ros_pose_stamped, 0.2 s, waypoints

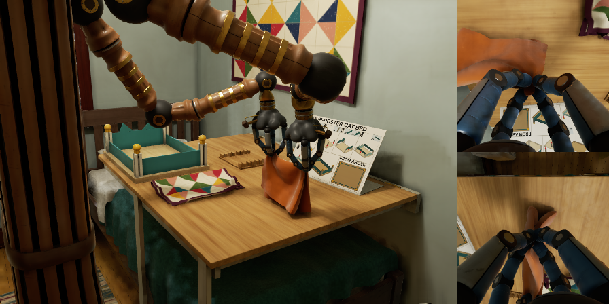R 724 -148 201, 16 -1 -99, -70 71 -12, 2, tips 0 -5 178, 10 3 180, -5 16 178, -13 -4 175. L 725 57 201, 16 0 -99, -70 71 -11, 10, tips 0 12 179, 16 0 176, 3 -18 177, -12 -3 179. Base. Camera -214 -1116 645, 51 81 -29, 85 -53 2
right_pose: {position: {x: 0.7240, y: -0.1479, z: 0.2014}, orientation: {x: -0.381, y: 0.921, z: -0.033, w: 0.072}}
right_gripper: {position: 0.0020}
right_thumb: {thumb_x: 0.0000, thumb_y: -0.0053, thumb_z: 0.1785}
right_index: {index_x: 0.0098, index_y: 0.0033, index_z: 0.1801}
right_middle: {middle_x: -0.0045, middle_y: 0.0164, middle_z: 0.1778}
right_ring: {ring_x: -0.0128, ring_y: -0.0039, ring_z: 0.1751}
left_pose: {position: {x: 0.7255, y: 0.0569, z: 0.2013}, orientation: {x: -0.383, y: 0.921, z: -0.030, w: 0.072}}
left_gripper: {position: 0.0105}
left_thumb: {thumb_x: 0.0000, thumb_y: 0.0121, thumb_z: 0.1792}
left_index: {index_x: 0.0161, index_y: 0.0004, index_z: 0.1764}
left_middle: {middle_x: 0.0030, middle_y: -0.0180, middle_z: 0.1774}
left_ring: {ring_x: -0.0120, ring_y: -0.0029, ring_z: 0.1790}
base: {forward: 0.0000, left: 0.0000, turn_left: 0.000}

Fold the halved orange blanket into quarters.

right_pose: {position: {x: 0.7091, y: -0.1502, z: 0.1908}, orientation: {x: -0.380, y: 0.920, z: -0.038, w: 0.086}}
right_gripper: {position: 0.0000}
right_thumb: {thumb_x: 0.0000, thumb_y: 0.0189, thumb_z: 0.1611}
right_index: {index_x: -0.0292, index_y: 0.0001, index_z: 0.1503}
right_middle: {middle_x: -0.0005, middle_y: -0.0182, middle_z: 0.1534}
right_ring: {ring_x: 0.0146, ring_y: -0.0002, ring_z: 0.1559}
left_pose: {position: {x: 0.7092, y: 0.0577, z: 0.1909}, orientation: {x: -0.382, y: 0.919, z: -0.035, w: 0.087}}
left_gripper: {position: 0.0000}
left_thumb: {thumb_x: 0.0000, thumb_y: -0.0148, thumb_z: 0.1608}
left_index: {index_x: -0.0154, index_y: -0.0004, index_z: 0.1549}
left_middle: {middle_x: 0.0004, middle_y: 0.0149, middle_z: 0.1544}
left_ring: {ring_x: 0.0227, ring_y: 0.0000, ring_z: 0.1514}
